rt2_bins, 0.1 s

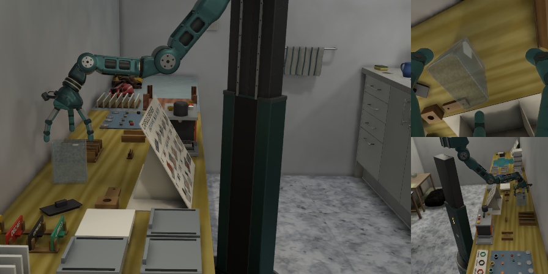R 546 -269 155, 0 0 -100, -99 15 0, 142, tips 0 -79 153, 69 40 152, -69 40 152. Base. Camera 1470 1143 620, -72 -63 -27, -66 75 3

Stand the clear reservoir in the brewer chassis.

0 128 128 121 128 128 128 10 128 128 128 128 128 128 128 128 128 128 128 128
